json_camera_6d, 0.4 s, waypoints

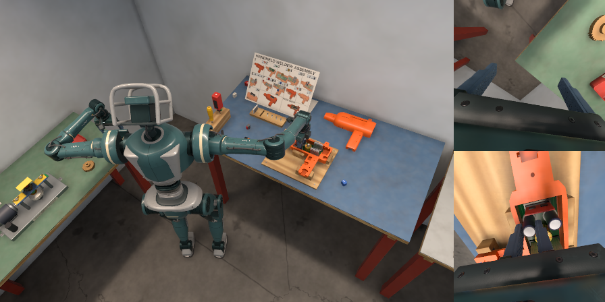R 396 -40 1709, 12 59 80, 55 -71 44, 21. L -658 -114 1837, 12 58 80, -99 1 14, 110. Base. Camera 1471, -12 -59 -80
{"right": {"position": [0.396, -0.040, 1.709], "rotation": [-0.824, -0.389, 0.411, 0.553, -0.706, 0.442], "gripper": 0.021}, "left": {"position": [-0.658, -0.114, 1.837], "rotation": [-0.073, 0.812, -0.579, -0.990, 0.013, 0.143], "gripper": 0.110}, "base": [0.000, 0.000, 0.000]}

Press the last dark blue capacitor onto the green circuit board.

{"right": {"position": [0.397, -0.035, 1.717], "rotation": [-0.825, -0.388, 0.412, 0.553, -0.706, 0.442], "gripper": 0.000}, "left": {"position": [-0.658, -0.114, 1.837], "rotation": [-0.073, 0.812, -0.579, -0.990, 0.013, 0.143], "gripper": 0.110}, "base": [0.000, 0.000, 0.000]}
